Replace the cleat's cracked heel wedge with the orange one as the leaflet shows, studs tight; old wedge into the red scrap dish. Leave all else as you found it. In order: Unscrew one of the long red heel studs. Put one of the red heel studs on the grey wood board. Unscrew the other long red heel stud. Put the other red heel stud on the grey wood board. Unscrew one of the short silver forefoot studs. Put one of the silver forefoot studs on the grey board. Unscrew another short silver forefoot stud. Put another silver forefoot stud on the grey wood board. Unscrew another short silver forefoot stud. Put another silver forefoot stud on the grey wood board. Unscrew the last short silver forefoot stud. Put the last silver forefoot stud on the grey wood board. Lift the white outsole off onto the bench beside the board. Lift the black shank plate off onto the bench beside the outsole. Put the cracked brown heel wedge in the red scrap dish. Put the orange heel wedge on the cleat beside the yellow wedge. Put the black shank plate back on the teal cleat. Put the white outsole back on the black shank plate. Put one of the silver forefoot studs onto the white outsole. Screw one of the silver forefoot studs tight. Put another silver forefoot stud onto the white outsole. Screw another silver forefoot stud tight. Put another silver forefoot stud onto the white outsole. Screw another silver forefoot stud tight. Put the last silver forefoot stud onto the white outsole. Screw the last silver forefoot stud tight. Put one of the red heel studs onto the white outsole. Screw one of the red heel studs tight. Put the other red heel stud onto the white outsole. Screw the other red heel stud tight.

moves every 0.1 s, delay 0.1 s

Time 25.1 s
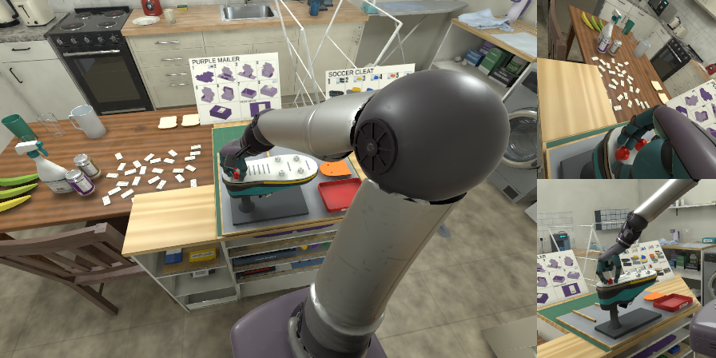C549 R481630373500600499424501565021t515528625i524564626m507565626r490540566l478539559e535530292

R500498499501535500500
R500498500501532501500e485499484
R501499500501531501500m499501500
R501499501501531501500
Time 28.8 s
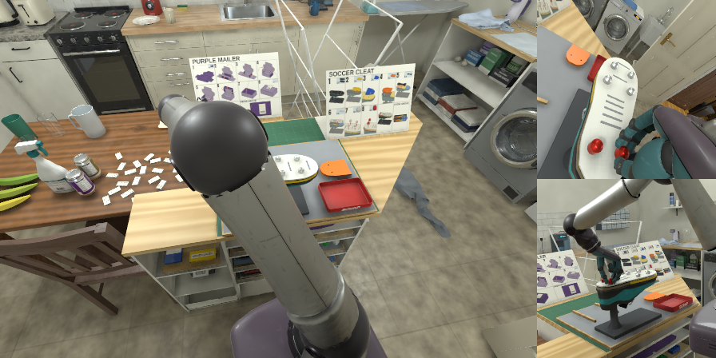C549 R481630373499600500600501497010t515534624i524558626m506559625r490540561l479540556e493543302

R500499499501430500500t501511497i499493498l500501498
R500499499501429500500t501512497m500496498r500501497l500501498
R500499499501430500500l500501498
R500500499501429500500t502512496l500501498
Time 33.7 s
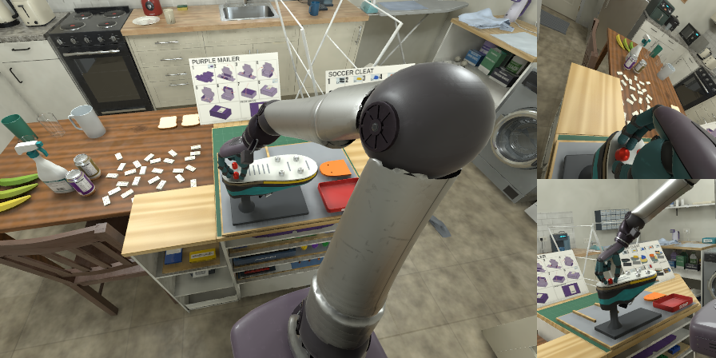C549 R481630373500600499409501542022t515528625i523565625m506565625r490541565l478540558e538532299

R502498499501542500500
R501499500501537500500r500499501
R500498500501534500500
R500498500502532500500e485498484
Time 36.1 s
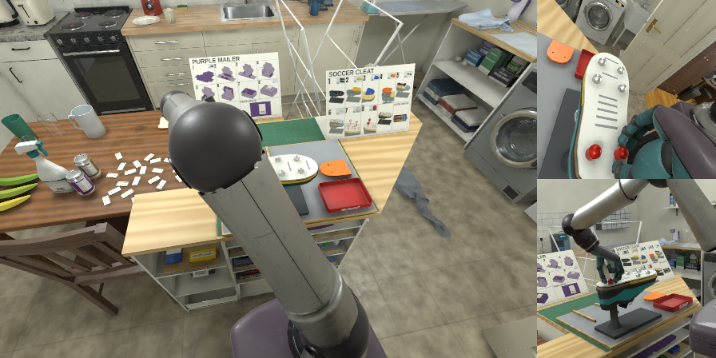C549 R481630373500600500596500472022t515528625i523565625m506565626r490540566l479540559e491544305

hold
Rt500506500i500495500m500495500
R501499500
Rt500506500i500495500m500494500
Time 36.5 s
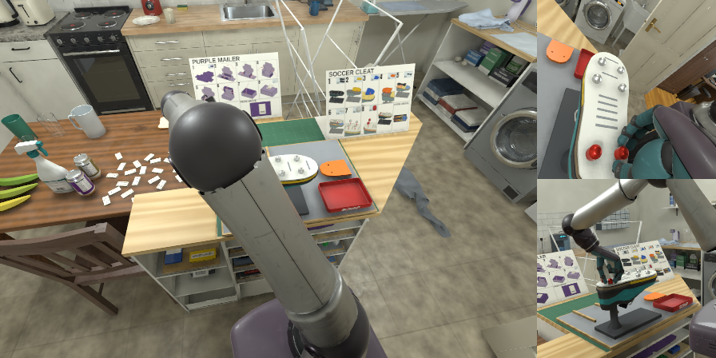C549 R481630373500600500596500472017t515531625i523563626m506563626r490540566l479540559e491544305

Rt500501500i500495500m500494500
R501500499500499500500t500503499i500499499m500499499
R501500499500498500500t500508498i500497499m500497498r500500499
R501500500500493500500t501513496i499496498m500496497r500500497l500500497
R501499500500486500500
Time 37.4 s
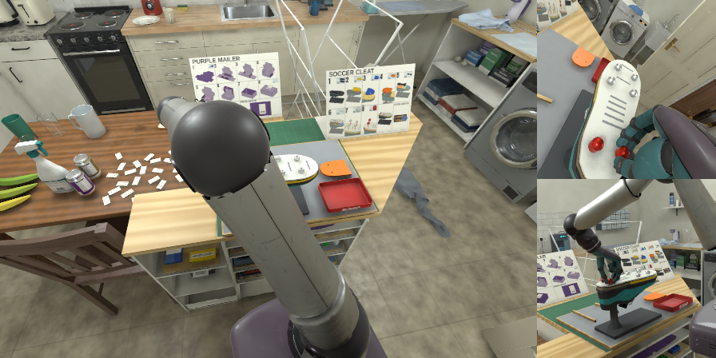C549 R481630373500600499600500502010t516534624i524559626m507559625r490540562l479540556e494541300

R501499499501429500500t501513496r500500497l500500498
R500499499500428500500l500500498
R500499499500428500500r500501498l500500498
R500499499501430500500
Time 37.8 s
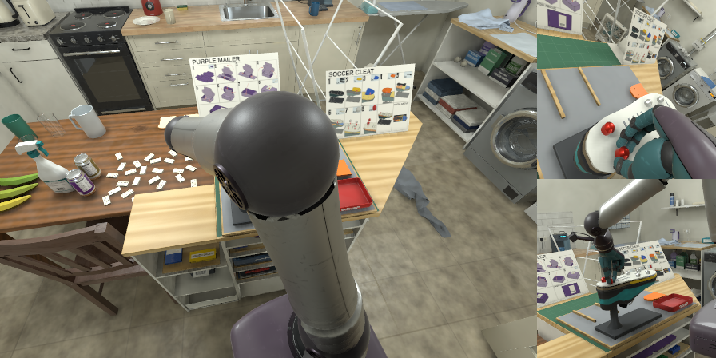C549 R481630373500600499569501572010t516533625i523559625m507559625r491540559l479540553e509533290

R500499499501439501500
R500499499501450501500r499501499l500501499
R500500499501458501500
R500500499501463501500e519498498
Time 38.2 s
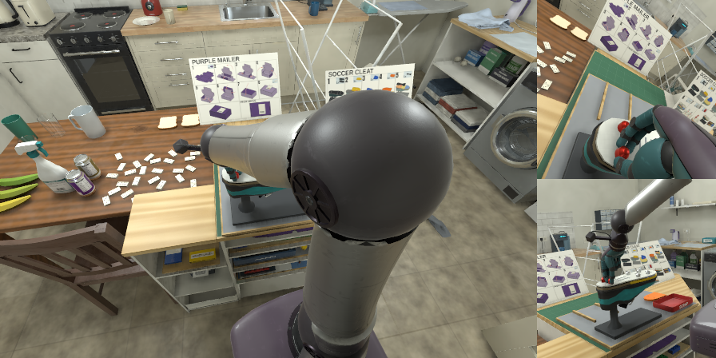C549 R481630373500600499505501600010t516534624i524559625m507559625r490541558l479541552e522529283

R500499499501466501500t500512496m499494497r500501499l500501499
R501499499501468500500
R500499499501469500500e513500508
R500499499501470500500
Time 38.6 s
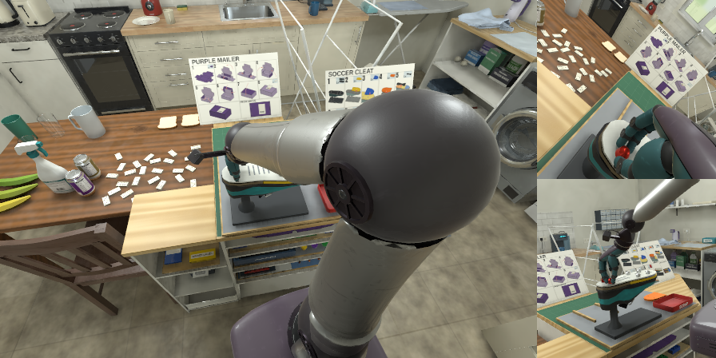C549 R481630372500600499467501594010t516534624i524559625m506559625r490542556l478542551e527529283

R501499500501469501500
R500500500500465501500e516503519
R500499500500462501500
R500499499501459501500
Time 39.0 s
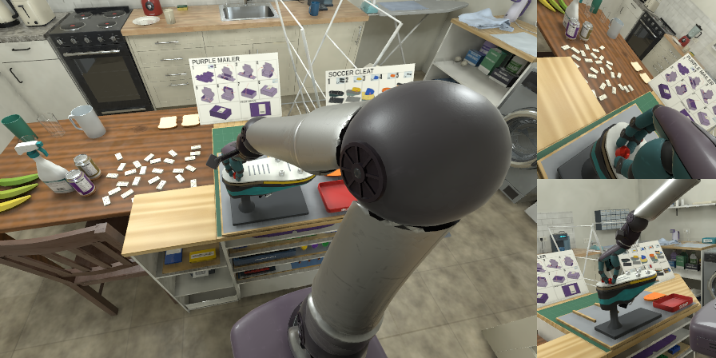C549 R481630373501600499437501577010t516534624i524559625m506559625r490542556l478542551e531529287

R500499499501451501500
R500499499500441501500
R500499499500433501500
R500499499500430501500
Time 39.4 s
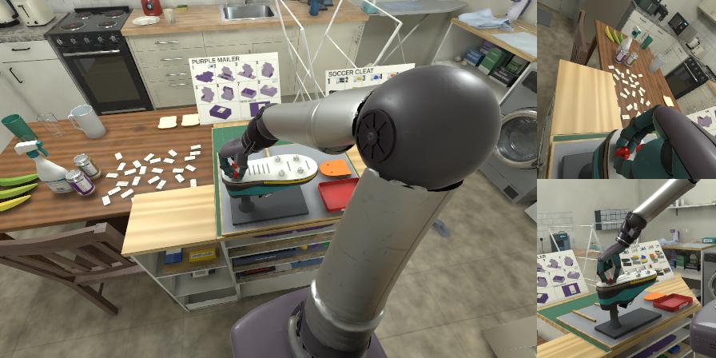C549 R481630373501600500407501536010t515534624i523559625m506559625r490542556l478542551e537531297

R501499499500428501500
R501499499500428501500
R501500499500428500500t499513496m501496498r500501499
R501500499500428499500
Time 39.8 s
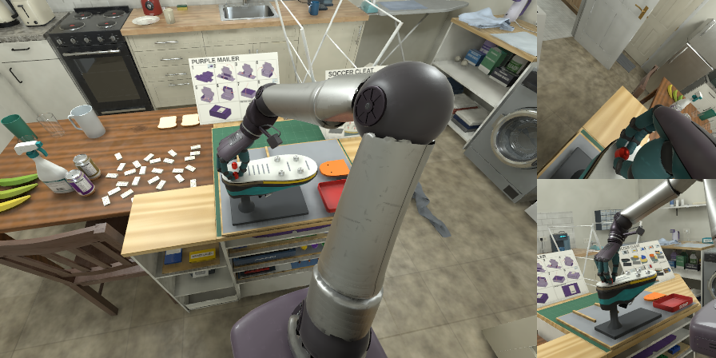C549 R481629372499600501409500458010t516533624i523558625m506558625r490542556l478542551e542540317

R501500499500428499500
R501500500500429499500
R500500500499444499500
R500500499500466498500
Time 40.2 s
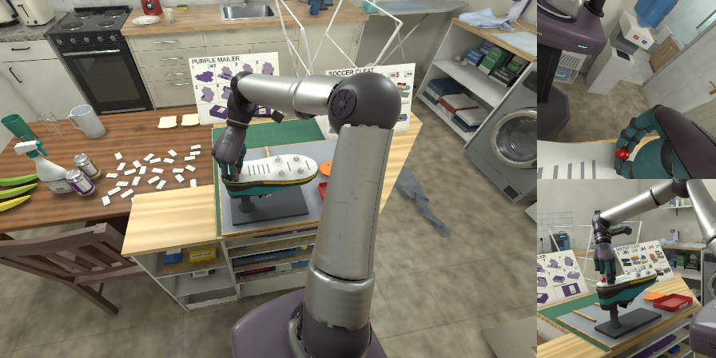C549 R481629372498600500476500403010t514533624i523558625m507559625r490543555l478542551e536552335

R500500499500485498500
hold
Rt501513496
hold
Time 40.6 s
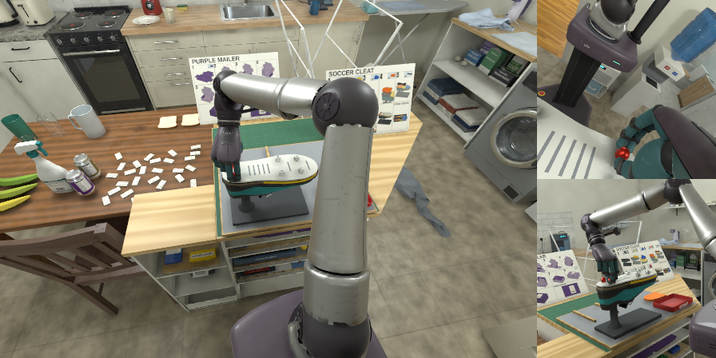C549 R481629372499600500496499400010t515533624i523558625m507559625r490543555l478542551e534554337

hold
R501499499
R501498499
R501496499
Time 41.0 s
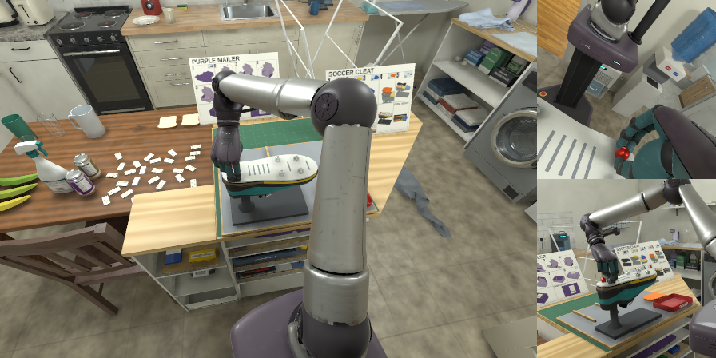C549 R481629372500600500496500400010t515533624i523558625m507559625r490543555l478542551e534554337

R501493499500501500500
R501487499500505500500t502513496m499494498
R503483502500511500500
R511481511500521500500
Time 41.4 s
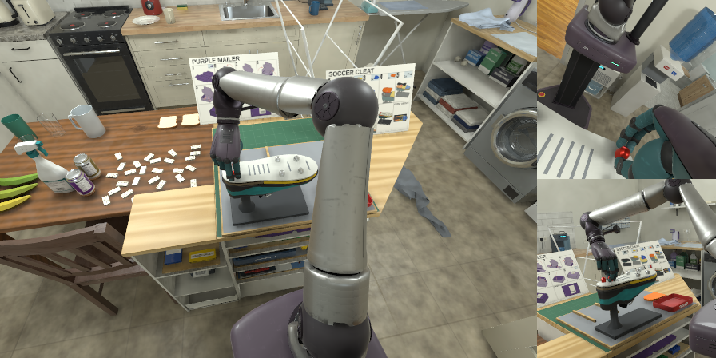C549 R481627372500600500493500400010t515534624i524559625m506560625r490543555l478542551e534553336

R521483522500532500500
R534488537500543500500
R544494549500551500500
R552498557500557500500
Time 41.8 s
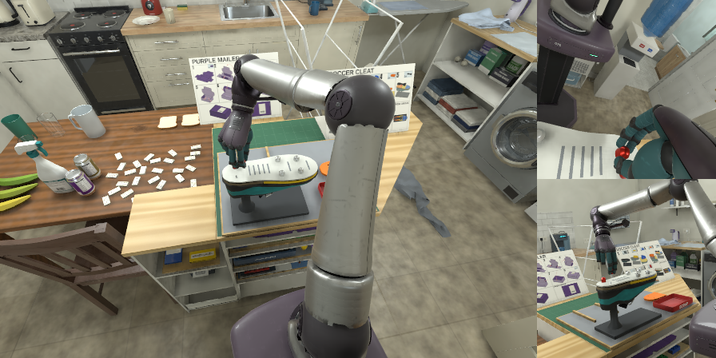C549 R488622381500600500458500409010t516534624i524559625m506560625r490543555l478542551e539552334

R555499561500561500500
R557499563500562500500
R557499564501563500500
R557500564501563500500
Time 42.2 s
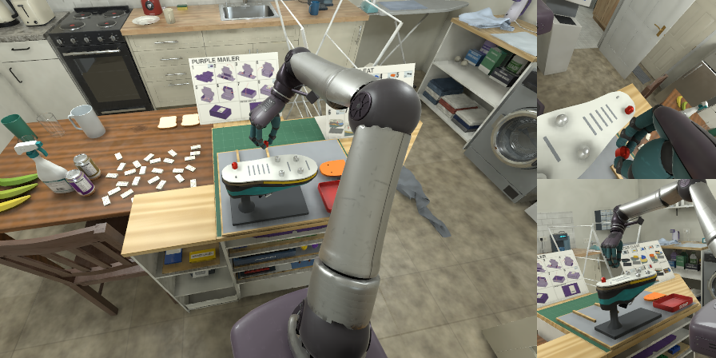C549 R505622400500600499410500455010t516534624i524559625m506560625r490543555l478542551e548553333

R557501563501563500500
R556503563501563500500
R555509561501563500500
R551521558501562500500
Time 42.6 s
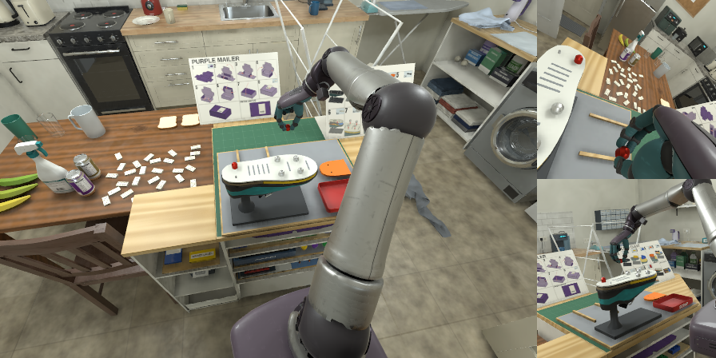C549 R523623421500600499403500524010t516534624i524559625m506560625r490543555l478542551e553554332

R545537550501560500500
R534556538501552499500
R523570526501544499500
R511579514501534499500
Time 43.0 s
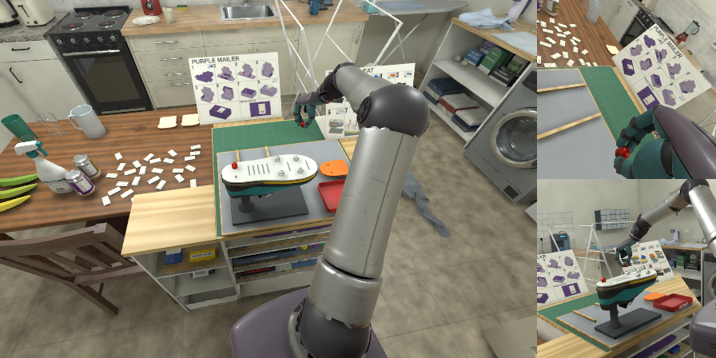C549 R537635437499600499437500578010t516534624i524559625m506560625r490543555l478542551e553555334

R504583505501527499500
R500583500501522499500
R499578498501518499500
R498566497501512499500
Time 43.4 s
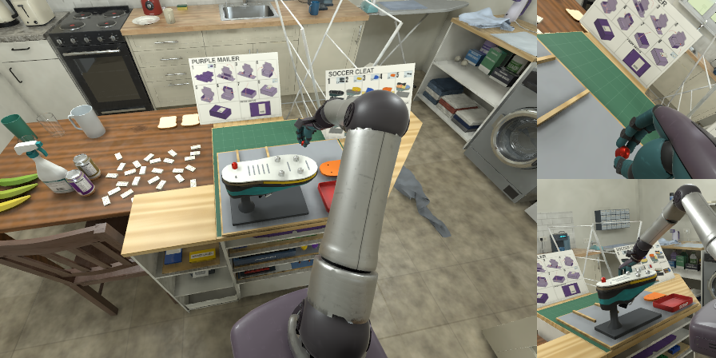C549 R540661440499600499465500594010t516534624i524559625m506560625r490543555l478542551e550561341

R498553497501508499500
R499537497
R499524498
R499513498
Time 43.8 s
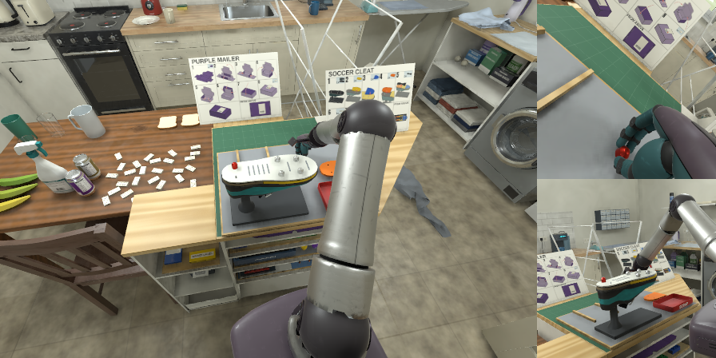C549 R539678440499600500474500596010t516534624i524559625m506560625r490543555l478542551e550569346

hold
hold
hold
Rt501511497m500493497
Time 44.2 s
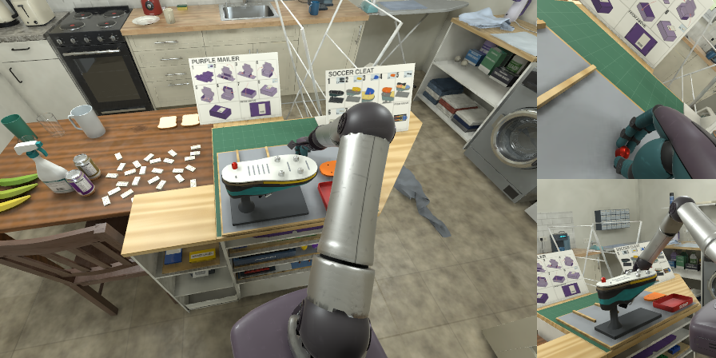C549 R539681440500600500474500596010t516534624i524559625m506560625r490543555l478542551e550571347

Rt500510497
Rt500505499i500498500m500497499
Rt500499500i500501500m500501500
R500500499t500497500i500503500m500503500
Rt500495500i500505500m500505500
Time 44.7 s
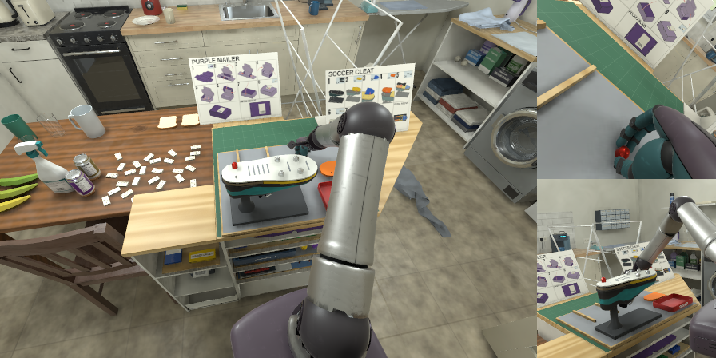C549 R539680440500600500474500596011t515534624i524560625m506560626r490543555l478542551e550571347

Rt500491500i500508500m500509500r500499502l500499501
Rt500490500i500509500m500509500r500498506l501498505
Rt500491500i500508500m500508500r500499505l500498504
Rt499493500i500505500r500499507l501498506
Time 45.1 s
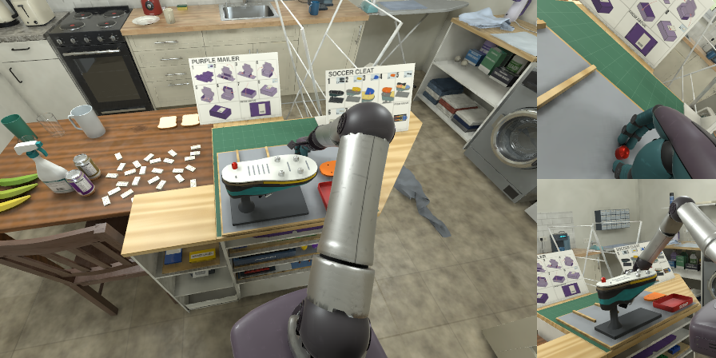C549 R539681440500600500474500596028t515526624i524568625m506569625r490541559l479541553e550571347

Ri500503500l500499504
R500499499t500504500i500499500m500499500r500499504l501499504
R500494499t501510499i500496499m500496499r500500501l500500501
R500486499t501514498i499494499m500494499r500500497l501500497
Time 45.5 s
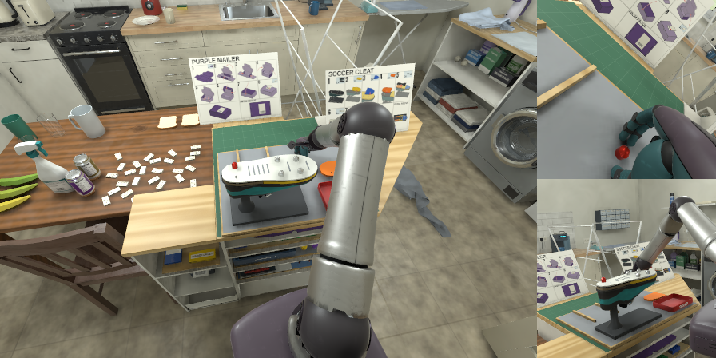C549 R539681440499600500474500596034t515522624i524571625m506571625r490540564l479539558e551571347

R499471499500501500500r500500497l501500497
R497457497500504500500t500507499i500497500r500500497l501501497
R495440494500508500500t499491502i501502501m500502501r500500502l500500503
R492427491500513500500e452455471
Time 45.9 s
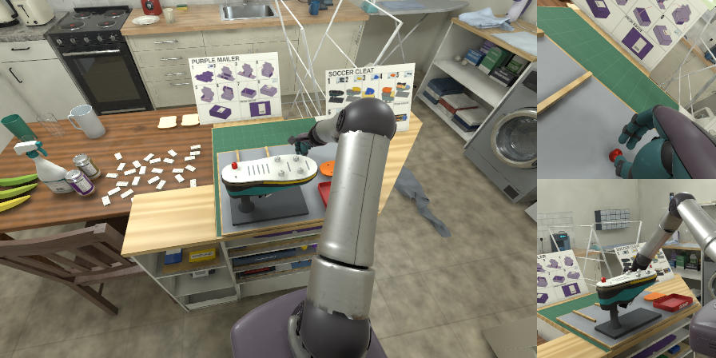C549 R539673440499600500475500597015t516536622i523565624m506566624r490540562l479539556e548566345

R490417490500517500500l500500503e442454465
R487412487500520500500r500500502l500500502e438458461
R482417482499525500500l500500501e433465457
R476424476499531499500e427473454
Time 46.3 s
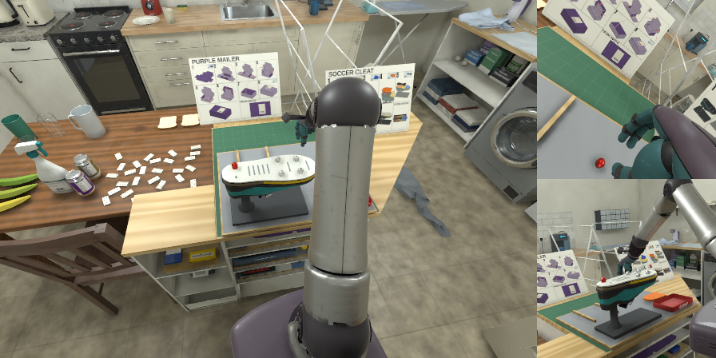C549 R536649437499600500491500600027t515526624i524568625m506568625r490540565l479539559e532552335

R469438470499537499500e422482454
R465453466500541499500e421493456
R462466463500543499500e423503460
R458477459500547499500e423514462
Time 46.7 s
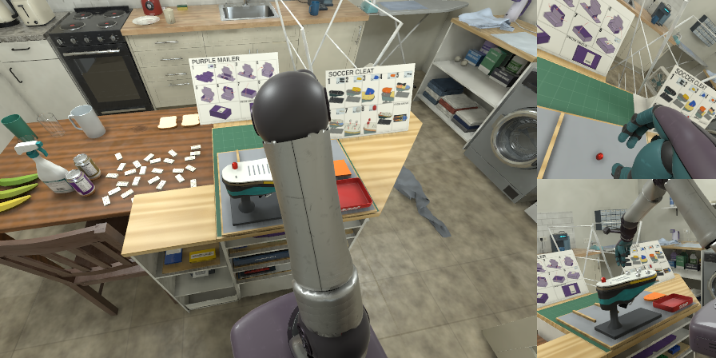C549 R527628429499600499528501596028t515525624i524568625m506568625r490540566l479539560e509544320

R451485452500553499500e421525464
R445491446500559499500
R440494442500562498500
R439497441500563498500
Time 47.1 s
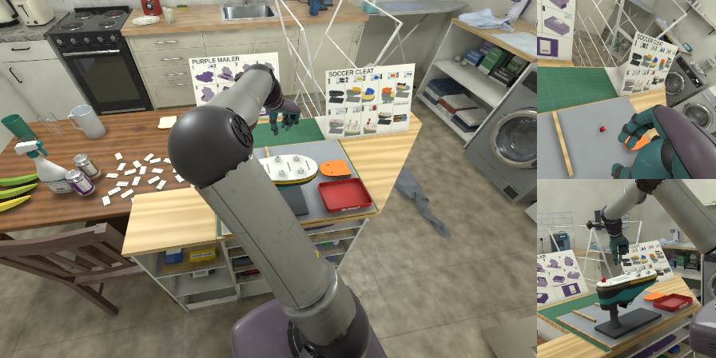C549 R512623414498600499575502566028t515525624i524568625m506568625r490540566l479539560e485550308

R439499440499563498500
R441500442499562499500
R446501446499558499500
R455505455498550499500
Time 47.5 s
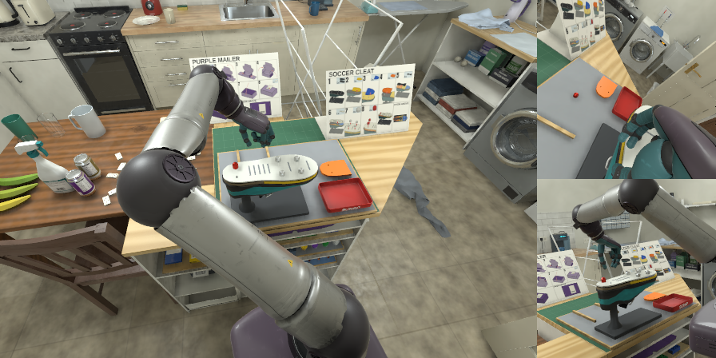C549 R493622396499600501600501502028t515525624i524568625m506568625r490540566l479539560e469562303

R468512467498540499500
R481519480498531500500
R492521490498522500500
R498519496499515501500
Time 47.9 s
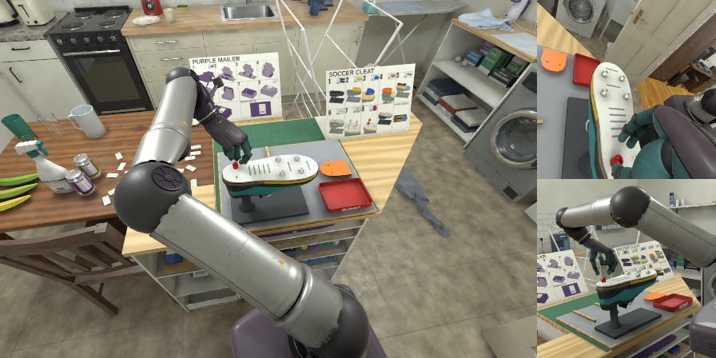C549 R480625384500600501589500454028t515525624i524568625m506568625r490540566l479539560e465569306

hold
hold
hold
hold
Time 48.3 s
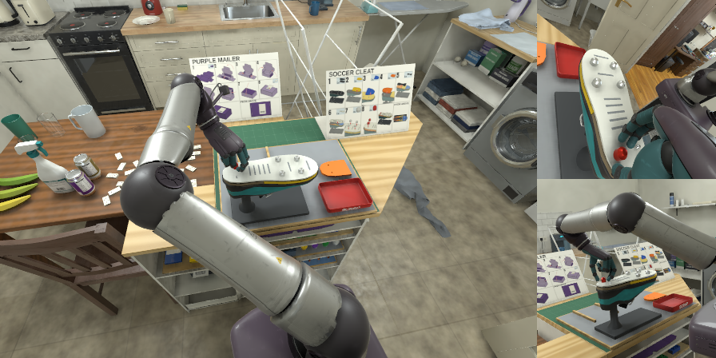C549 R479629383500600500582500443028t515525624i524568625m506568625r490540566l479539560e465571309

R501501499t500505500i500496500m500496500
R501502499
Rt500505500i500496500m500496500
Rt500504500i500496500m500496500
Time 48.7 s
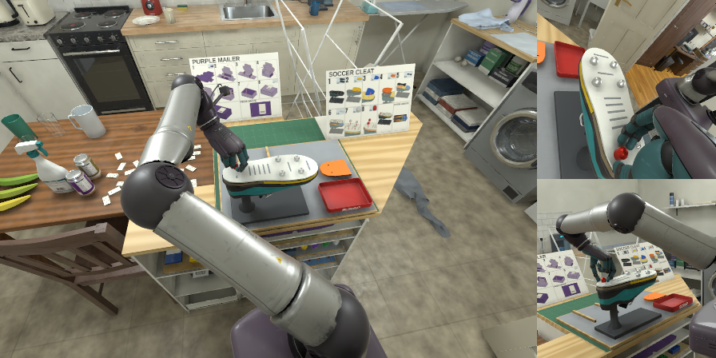C549 R479630383500600500582501443020t515529624i524564625m506565625r490540566l479539560e465571309

Rt500504500i500496500m500496500
Rt500504500i500496500m500496500
R501499499500499500500t500502500i500496500m500496500
R502499499500498500500t500499500m500496500
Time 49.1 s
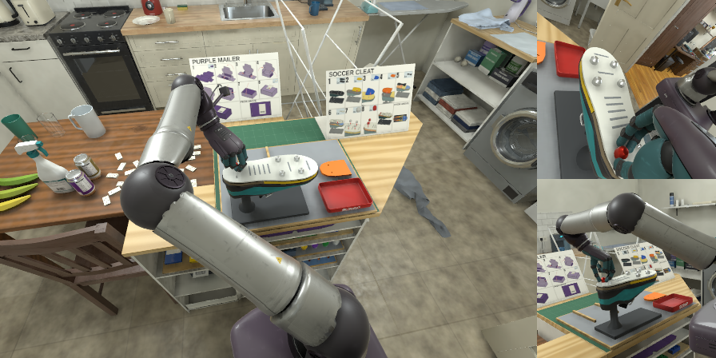C549 R479630383500600500582501443013t515532625i524561625m506560625r490540566l479539560e464572309

R502499499500493500500t500501500i499500500m501500500
R501499499500487500500t501508498i499497499m500498499l500500499
R501500499500479500500t501515496i499495498m500496498r500500497l500500497
R501499499500471500500t501515495i499493498m499494497l501500497e495492475
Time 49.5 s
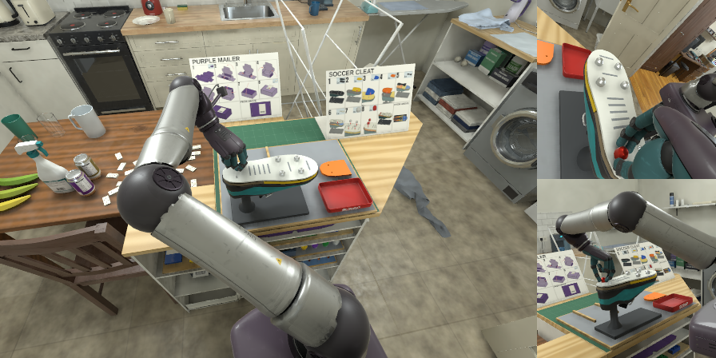C549 R479630383500600500587500451012t515533625i524560626m506559625r490540566l479539559e464571307

R502499499500462500500t500511497i499494498m500496498
R502499499500454500500r500500497l501501497
R502499499500445500500
R502499499501438500500t499513496i499493498m500495498r500500497
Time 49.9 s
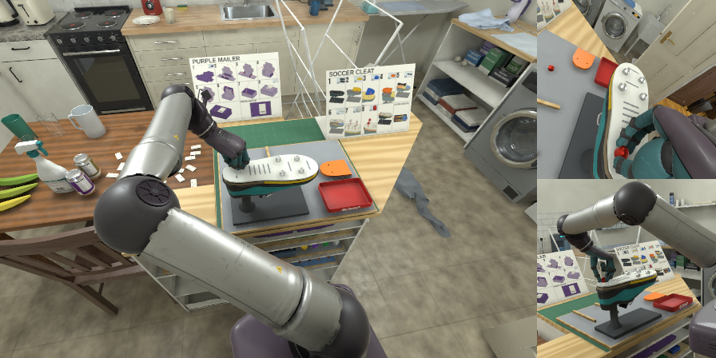C549 R479630383499600500600501492010t516534624i524560625m506559625r491540562l479540556e464566297

R502499499501434499500t500514495r500500497l500500498
R502499499501432499500t500515494m499494497l500500498
R502499499501431499500r499501497l500500498
R502499499501431500500l500501498
